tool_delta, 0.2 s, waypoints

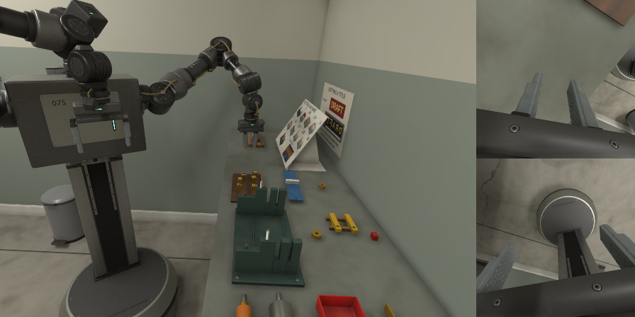R -367 264 656, 0 100 0, -85 0 -53, 110. L 71 413 1086, 1 100 1, -97 1 -24, 33. Base. Camera 517, 2 41 91, 100 -4 0

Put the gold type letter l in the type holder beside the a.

R500500500 L554524501499500494500 B500500500
